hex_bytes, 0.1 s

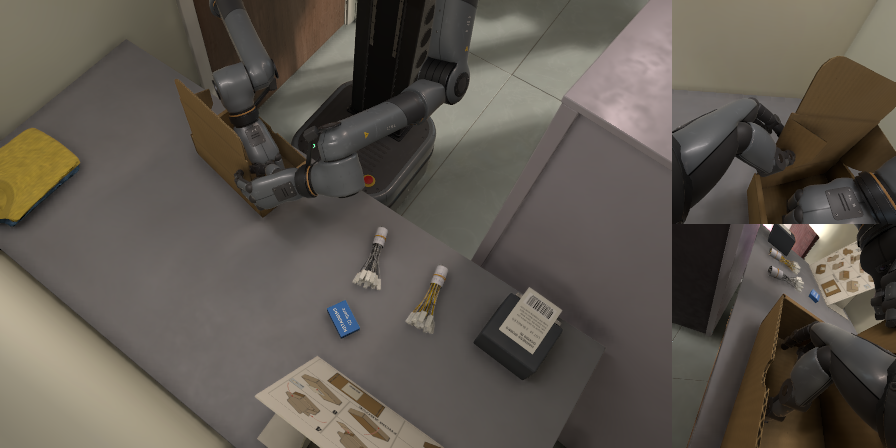R -140 1130 709, 0 100 -2, 49 -2 -87, 64, tips 17 -10 122, 28 98 125, 6 44 75, -13 41 67. L -169 992 608, -57 54 62, 74 0 67, 1, tips 17 -33 123, 24 -56 123, 6 -44 66, -14 -43 57. Base. Camera 1146, 1 89 45, 100 -1 0

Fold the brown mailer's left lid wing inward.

8008008008008008007D88008008008007F380D8008008008008008007F47FE7F0800800800FB580C80B7F9800800800800800800800800800800800800
